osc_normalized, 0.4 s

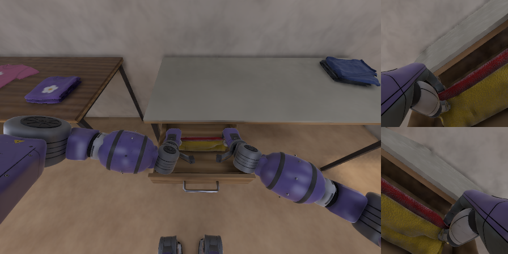R 504 -162 738, 30 0 -95, 95 0 30, 5, tips 14 43 124, 18 62 125, 4 63 126, -13 55 122. L 502 61 737, 31 0 -95, -95 1 -31, 3, tips 15 -46 123, 21 -65 126, 4 -65 125, -13 -59 122. Base. Head 0 52. Camera 174 0 1265, 62 0 -78, 0 -100 0

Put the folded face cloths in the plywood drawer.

[-0.117, 0.000, -0.115, 0.000, 0.012, 0.000, 1.00, 0.000, 0.000, 0.000, 0.000, 0.000, 0.000, 0.000, 0.000, 0.000, 0.000, 0.000, 0.000, -0.116, -0.002, -0.121, 0.000, 0.021, -0.001, 1.00, 0.000, 0.000, 0.000, 0.000, 0.000, 0.000, 0.000, 0.000, 0.000, 0.000, 0.000, 0.000, 0.000, 0.000, 0.000, 0.000, 0.000]
